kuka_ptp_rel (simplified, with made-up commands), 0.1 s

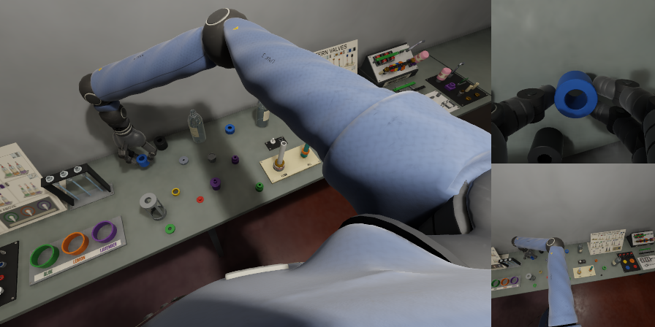R joints 82 -2 -111 67 -67 0 91, 796 179 78, 0 0 -100, 35 94 0, 36, tips 0 -29 177, 15 30 178, -15 29 178. Torso joints 909. Base. Head -21 57. Camera 125 -27 891, 51 -19 -84, -36 -93 0

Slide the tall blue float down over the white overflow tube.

PTP_REL {A1 0.01, A2 0.05, A3 0.02, A4 0.12, A5 -0.01, A6 -0.05, A7 0.06}
GRIP(20.8)
